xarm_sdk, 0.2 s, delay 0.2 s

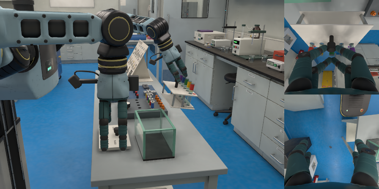R 350 -383 279, 0 0 -100, 0 100 0, 112, tips 19 -66 131, 19 66 131, -19 66 131, -19 -66 131. L 607 140 264, 47 3 -88, -8 100 -1, 16, tips 18 15 130, 19 -17 131, -19 -5 130, -19 6 130. Base. Camera 375 -918 540, 6 95 -32, 100 -7 0
right.set_servo_cartesian([350.0, -383.0, 278.9, 179.9, -0.1, 180.0])
right.set_gripper_position(850)
right.move_thumb(18.6, -65.8, 131.2)
right.move_index(18.6, 65.7, 131.2)
right.move_middle(-18.6, 65.7, 131.2)
right.move_ring(-18.6, -65.7, 131.2)
left.set_servo_cartesian([607.5, 139.6, 263.6, -179.6, 28.2, -175.1])
left.set_gripper_position(120)
left.move_thumb(18.3, 15.1, 130.4)
left.move_index(18.6, -16.9, 130.6)
left.move_middle(-18.6, -5.1, 129.9)
left.move_ring(-18.6, 5.6, 130.3)
base.move(0.0, 0.0, 0.0)

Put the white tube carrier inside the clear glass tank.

right.set_servo_cartesian([349.6, -383.6, 278.6, 179.9, 0.0, 180.0])
left.set_servo_cartesian([530.7, 63.9, 282.9, -179.9, 27.8, -174.0])
left.set_gripper_position(7)
left.move_thumb(18.2, 2.5, 125.6)
left.move_index(18.6, 1.1, 122.8)
left.move_middle(-18.6, 11.6, 121.1)
left.move_ring(-18.6, -11.1, 121.2)
